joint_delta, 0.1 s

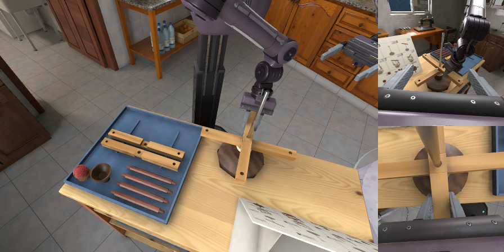R joints 97 -12 -122 94 -68 -9 42, 401 52 133, 28 -14 -95, -44 -90 0, 30. L joints 74 111 -94 119 -18 58 -125, 376 293 361, 30 -92 -26, -95 -31 0, 110. Torso joints 885. Base. Camera 830 -241 690, -63 9 -77, 13 99 1

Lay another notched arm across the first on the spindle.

R494496495494503495499470 B500500500
